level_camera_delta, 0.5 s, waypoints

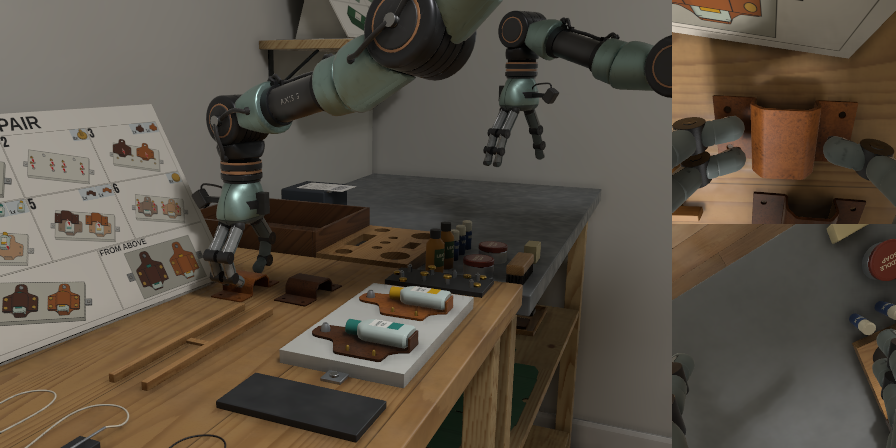R 351 173 1357, 0 100 0, -78 0 -63, 126, tips 0 -75 146, 12 74 147, -12 74 147. L -135 309 992, 1 100 0, 45 0 89, 51, tips 0 34 131, 12 -33 133, -12 -33 133. Base. Camera 326, 0 22 97, 100 0 0

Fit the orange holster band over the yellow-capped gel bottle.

R500500500500500500500 L500513500500500500499t500500501i500500500m500500500 B500500501
